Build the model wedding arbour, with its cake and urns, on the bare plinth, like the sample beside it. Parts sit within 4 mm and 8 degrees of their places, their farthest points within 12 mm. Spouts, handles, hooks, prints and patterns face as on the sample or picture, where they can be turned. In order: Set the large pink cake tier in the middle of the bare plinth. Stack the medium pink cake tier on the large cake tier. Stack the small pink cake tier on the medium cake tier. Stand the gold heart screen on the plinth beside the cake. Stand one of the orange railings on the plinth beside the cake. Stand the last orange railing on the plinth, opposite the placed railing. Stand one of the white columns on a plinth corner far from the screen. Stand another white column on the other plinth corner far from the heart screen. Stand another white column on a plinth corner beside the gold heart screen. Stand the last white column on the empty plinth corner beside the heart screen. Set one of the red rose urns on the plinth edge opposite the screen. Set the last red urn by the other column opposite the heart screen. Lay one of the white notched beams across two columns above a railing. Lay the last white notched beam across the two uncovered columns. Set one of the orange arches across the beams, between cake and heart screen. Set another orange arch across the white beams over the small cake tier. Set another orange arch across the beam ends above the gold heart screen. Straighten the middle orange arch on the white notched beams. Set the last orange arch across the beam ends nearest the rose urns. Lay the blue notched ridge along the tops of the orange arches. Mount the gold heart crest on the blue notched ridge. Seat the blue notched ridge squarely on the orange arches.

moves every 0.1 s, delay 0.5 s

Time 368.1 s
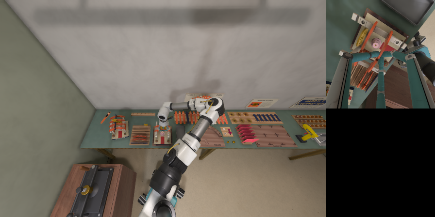C553 R501749366500600502501502400000t500491698i505504698m497504699e577633346 E441553

hold
R500501499
R500499499t500513495i485491493m516490492
Rt500504499i495497498m506496498
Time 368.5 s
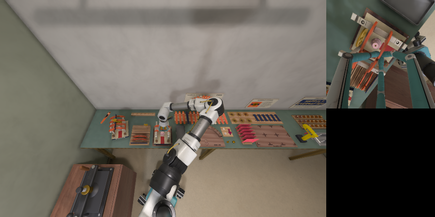C553 R501750366500600502501502400000t500491698i505504698m497504699e576633347 E441553

R500499499t500499500i501500500m499500500
Rt500499500i501500500m499500500
Rt500499500i501500500m499501500
Rt500498500i502501500m498501500
Rt500495500i505502500m494503500
Rt500494500i507503501m491503500
Rt500497500m493502500
Rt500500501i503501501m497501500
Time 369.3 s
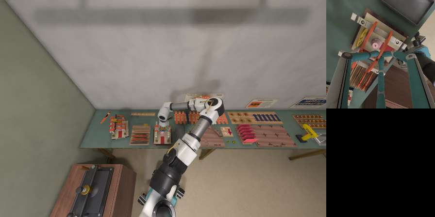C553 R501750366500600502501502400005t500489699i506505698m495505699e577633347 E441553

hold
hold
hold
R500490498
R499482498t500498500i501501500m499500500
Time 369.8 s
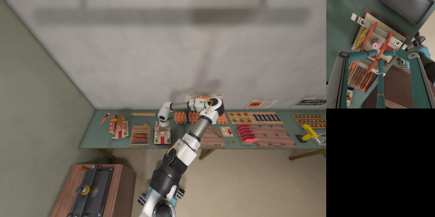C553 R501750366500600502501502400019t500483699i513508699m487508699e576633347 E441553

R495475498
R488475497t500499500
R473483497
R458494496
R445507496
R438517496
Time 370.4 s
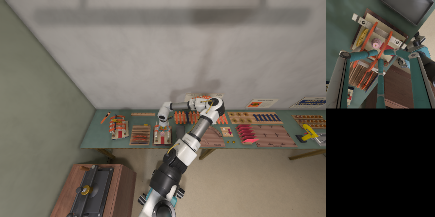C553 R501747366500600502501502400019t500484700i514508699m486508699e577632346 E441553

R435523496
R435526495
R435527494
R435528494500501501500e444570518
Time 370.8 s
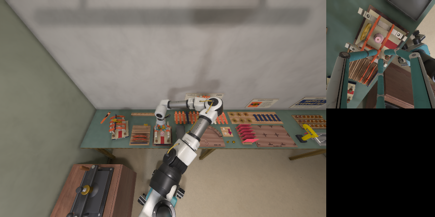C553 R493741365500600502501502400021t500483700i515509699m485508699e574635349 E441553

R437531494
R441533494
R451535495500500500500
R461534496
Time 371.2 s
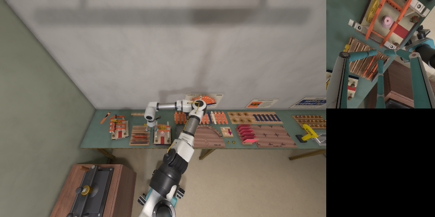C553 R470750364500600501501501400021t500483700i515509699m485508699e555666365 E441553

R476530497
R487524498
R495515498
hold
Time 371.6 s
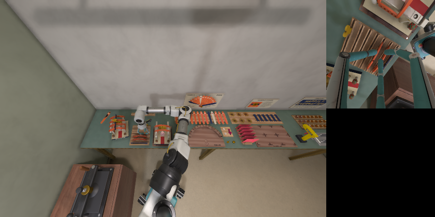C553 R452759362500600500500500400021t500483700i515509699m485508699e540682368 E441553

hold
hold
hold
hold
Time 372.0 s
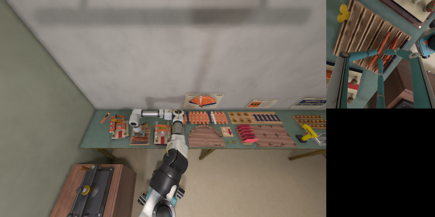C553 R442771362500600500500500400021t500483700i515509699m485508699e530693367 E441553

hold
R501498499
R502498499
hold
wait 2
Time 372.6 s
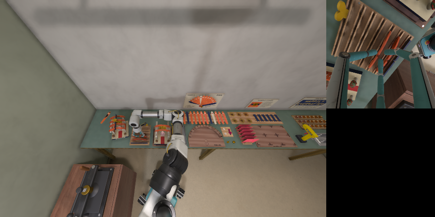C553 R441772362500600501500501400021t500483700i515509699m485508699e530693367 E441553

R499503498
R499508498
R499513498
R499514498t500503500i498498500m502499500
R500513498t500506500i496497500m504498500
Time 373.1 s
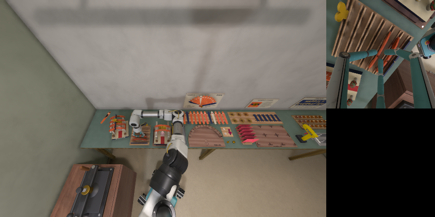C553 R441772362500600501500501400021t500483700i515509699m485508699e530693367 E441553

R500510498
Rt500506500i496498500m504498500
R500502499t500506500i496498500m504498500
Rt500506500i496498500m504498500
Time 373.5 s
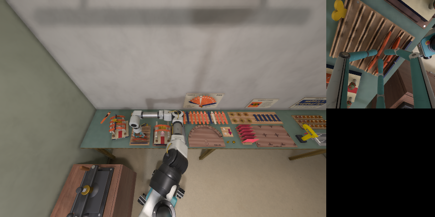C553 R441775362500600500500500400021t500483700i515509699m485508699e530694367 E441553

Rt500500499i496497500m500499500
Rt500499499i495496500
Ri495496499
Ri498498499m501499500
